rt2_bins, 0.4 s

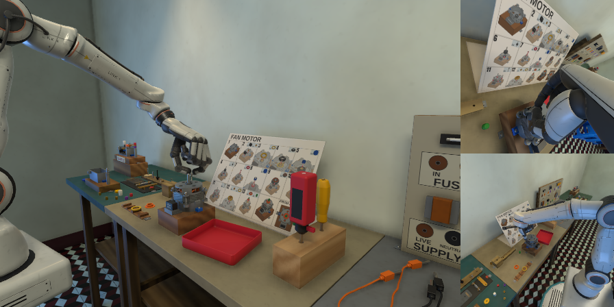R 569 -134 142, -16 -11 -98, 46 -89 2, 0, tips 24 55 155, 26 78 157, 10 62 98, -14 58 87, -30 57 78. Base. Camera -80 -742 366, 81 56 -17, 57 -82 -1

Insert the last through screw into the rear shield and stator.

0 127 128 109 128 128 128 255 128 128 128 128 128 128 128 128 128 128 128 128 128 128 128 128 128 128
